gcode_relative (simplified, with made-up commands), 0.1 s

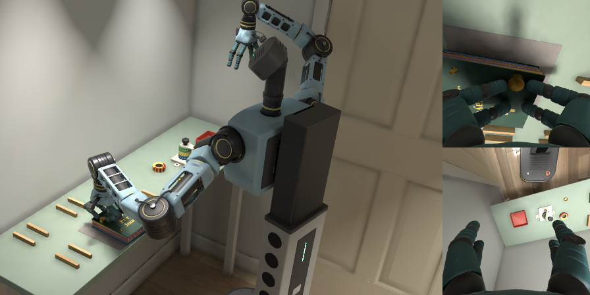R 406 -269 415, 0 0 -100, 0 100 0, 112, tips 19 -66 131, 19 66 131, -19 66 131, -19 -66 131. L 338 441 29, 3 -8 -100, 92 38 0, 24, tips 19 21 107, 19 -19 107, -19 -15 108, -19 15 108. Base. Camera -855 1266 1104, 58 -66 -48, -72 -69 8

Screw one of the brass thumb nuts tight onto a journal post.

T2 G91 G1 X1.4 Y0.8 Z1.6 A0.1 B0.0 C4.9 S31.6
T2 M100 (thumb) 0.0 -1.7 0.4
T2 M100 (index) 0.0 1.7 0.3
